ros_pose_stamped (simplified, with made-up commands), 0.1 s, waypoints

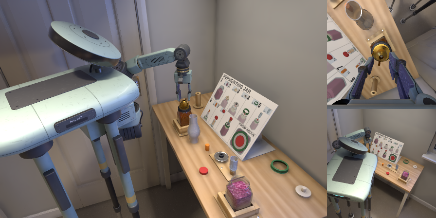R 587 3 203, 0 0 -100, -58 81 0, 40. Base. Camera -134 -778 772, 51 69 -51, 77 -63 -9
pose: {position: {x: 0.5866, y: 0.0034, z: 0.2030}, orientation: {x: 0.307, y: -0.952, z: -0.001, w: 0.001}}
gripper: {position: 0.0398}
base: {forward: 0.0000, left: 0.0000, turn_left: 0.000}

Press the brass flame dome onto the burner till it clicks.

pose: {position: {x: 0.5865, y: 0.0031, z: 0.2048}, orientation: {x: 0.309, y: -0.951, z: -0.002, w: 0.000}}
base: {forward: -0.0007, left: 0.0006, turn_left: 0.000}
